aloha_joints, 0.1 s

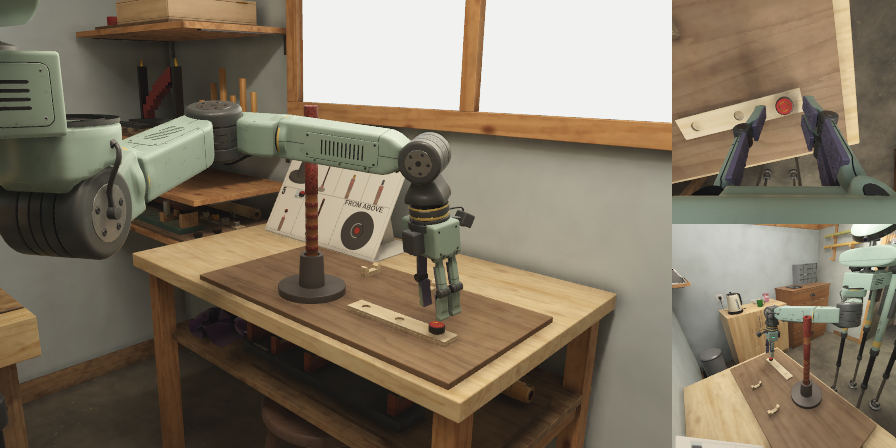R joints -48 100 93 103 89 80 -55, 766 -27 820, 15 0 -99, 1 -100 0, 46. Torso joints 614. Base. Camera 165 -726 1190, 49 84 -25, 87 -50 0
[-0.843, 1.737, 1.627, 1.795, 1.548, 1.391, -0.964, 0.38, 0.614, 0.000, 0.000, 0.000]

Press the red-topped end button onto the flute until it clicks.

[-0.841, 1.729, 1.637, 1.792, 1.557, 1.383, -0.964, 0.38, 0.614, 0.000, 0.000, 0.000]
